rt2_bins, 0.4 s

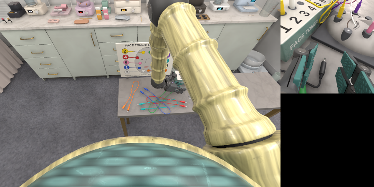R 735 -295 58, 23 -80 -55, -96 -28 1, 44. Base. Camera 124 -1 808, 60 0 -80, 0 -100 0

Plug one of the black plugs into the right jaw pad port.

0 128 126 127 128 128 128 155 128 128 128
